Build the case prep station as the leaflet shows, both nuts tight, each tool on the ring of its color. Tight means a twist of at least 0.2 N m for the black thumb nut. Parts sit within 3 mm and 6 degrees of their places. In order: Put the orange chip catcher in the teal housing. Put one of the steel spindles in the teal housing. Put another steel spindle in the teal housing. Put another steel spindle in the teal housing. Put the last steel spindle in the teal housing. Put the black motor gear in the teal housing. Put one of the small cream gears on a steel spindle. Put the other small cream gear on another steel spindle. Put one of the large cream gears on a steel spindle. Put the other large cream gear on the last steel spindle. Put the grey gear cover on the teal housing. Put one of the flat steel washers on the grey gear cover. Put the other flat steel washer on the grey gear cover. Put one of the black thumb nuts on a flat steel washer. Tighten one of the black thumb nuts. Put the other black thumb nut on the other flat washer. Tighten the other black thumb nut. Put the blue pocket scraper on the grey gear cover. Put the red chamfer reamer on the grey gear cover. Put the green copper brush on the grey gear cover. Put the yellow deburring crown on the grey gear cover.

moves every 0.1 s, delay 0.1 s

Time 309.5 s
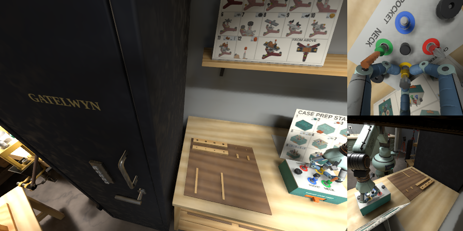C540 R676656332501600501498499600021t500481632i516509632m484509632e613561280

R500484500
R500481500
R498480499t500499500
R496479496
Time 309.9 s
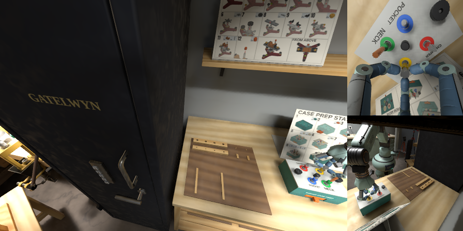C540 R676649332501600501498499600022t500481632i517510633m483509633e612559279

R492475493
R489470491
R488468491
R489469491
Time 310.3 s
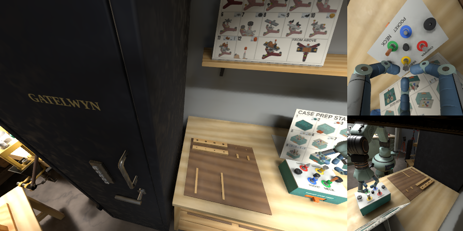C540 R672637328501600501498499600022t500480632i517510633m483509633e608551276

R491475492
R493482494
R496489496
R498495498
